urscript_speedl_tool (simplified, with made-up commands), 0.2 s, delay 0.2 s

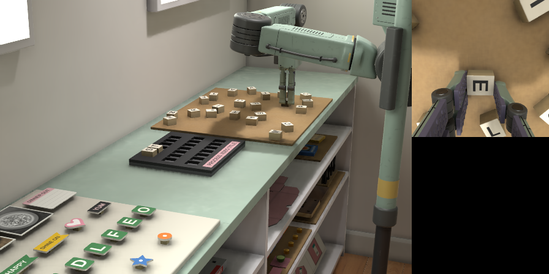R 253 510 2023, 0 100 0, 38 0 93, 29. Base. Camera 547, 0 30 95, 100 0 0

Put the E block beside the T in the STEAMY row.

speedl(in_tool([0.002, -0.002, -0.066, 0.00, 0.00, 0.00]), a=5)
rq_move(255)
set_base([0.000, 0.000, 0.00])
